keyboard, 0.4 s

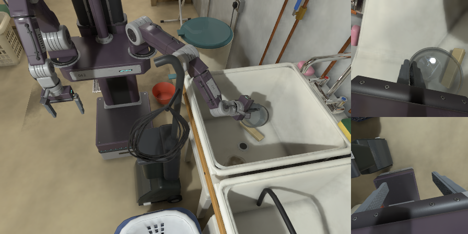R -468 825 622, 0 100 0, -98 0 -18, 110. L 417 857 692, 82 42 38, -31 89 -33, 6. Camera 1567, 2 81 59, 100 -2 0

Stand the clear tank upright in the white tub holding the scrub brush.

L> a20 r1 s13 k4 q4 j2 x6
